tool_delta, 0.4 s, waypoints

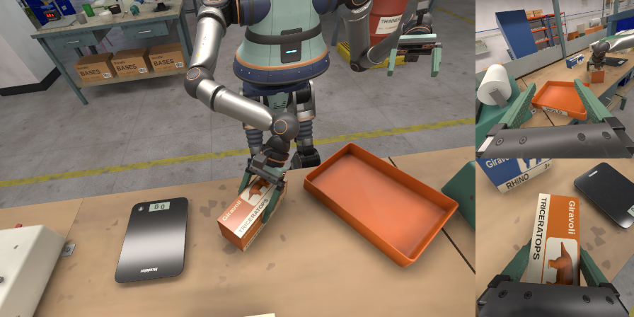R -15 524 293, -40 79 -47, -77 -1 64, 74. L 414 315 546, -44 15 -88, -88 13 46, 80. Camera 1377, -7 74 67, 100 10 0

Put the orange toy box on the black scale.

R529514494500500499498 L500500500
